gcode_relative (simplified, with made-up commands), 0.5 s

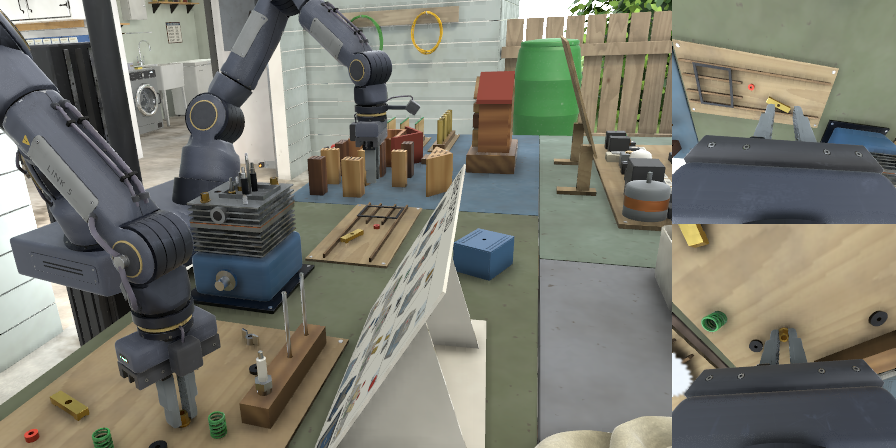R 470 -408 18, 0 0 -100, 25 97 0, 12. L 446 242 154, 0 0 -100, 22 -98 0, 26. Base. Camera 926 -806 462, -45 82 -34, 88 47 -5

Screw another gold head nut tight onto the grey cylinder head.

T1 G91 G1 X-3.7 Y10.6 Z27.8 A0.1 B0.1 C2.9 S0.0
